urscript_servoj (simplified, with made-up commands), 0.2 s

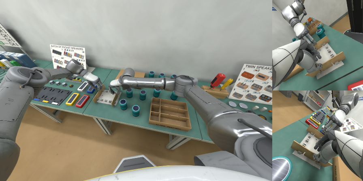R joints 63 27 -72 91 63 -44 6, 647 95 82, 3 7 -100, 34 94 8, 17, tips 16 34 134, 25 67 135, 7 67 136, -11 43 71. L joints 78 40 -122 37 -6 78 54, 703 243 94, -3 -8 -100, 34 94 -8, 17, tips 16 -34 134, 26 -67 136, 7 -67 136, -11 -43 72. Torso joints 741. Base. Camera 136 -10 658, 66 -9 -74, -14 -99 0
right: servoj([1.0959, 0.4687, -1.2497, 1.5849, 1.1039, -0.7766, 0.1037])
right: rq_move(213)
right: set_thumb([0.016, 0.034, 0.134])
right: set_index([0.025, 0.067, 0.135])
right: set_middle([0.007, 0.067, 0.136])
right: set_ring([-0.011, 0.043, 0.071])
left: servoj([1.3638, 0.7045, -2.1347, 0.6538, -0.1016, 1.3572, 0.9458])
left: rq_move(213)
left: set_thumb([0.016, -0.034, 0.134])
left: set_index([0.026, -0.067, 0.136])
left: set_middle([0.007, -0.067, 0.136])
left: set_ring([-0.011, -0.043, 0.072])
set_torso([0.741])
set_base([0.000, 0.000, 0.0000])

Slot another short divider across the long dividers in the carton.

right: servoj([1.0694, 0.4496, -1.2615, 1.5505, 1.0874, -0.7514, 0.0837])
right: rq_move(220)
right: set_thumb([0.016, 0.036, 0.134])
right: set_index([0.025, 0.065, 0.135])
right: set_middle([0.007, 0.063, 0.135])
right: set_ring([-0.011, 0.043, 0.072])
left: rq_move(212)
set_base([0.000, 0.000, -0.0003])
